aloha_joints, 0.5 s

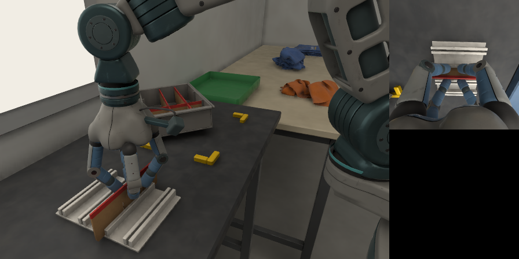R joints 14 -46 22 96 1 62 -22, 567 168 60, 1 0 -100, 60 80 1, 29, tips 0 -24 157, 24 0 157, 0 24 157, -24 0 157. Torso joints 540. Camera 260 426 357, 49 -75 -44, -84 -54 -1
[0.248, -0.797, 0.376, 1.676, 0.011, 1.075, -0.391, 0.18, 0.000, -0.024, 0.157, 0.024, 0.000, 0.157, 0.000, 0.024, 0.157, -0.024, 0.000, 0.157, 0.540]

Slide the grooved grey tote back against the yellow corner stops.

[0.489, -1.095, 0.482, 1.470, 0.016, 1.174, -0.339, 0.23, 0.000, -0.028, 0.158, 0.028, 0.000, 0.158, 0.000, 0.028, 0.158, -0.028, 0.000, 0.158, 0.539]
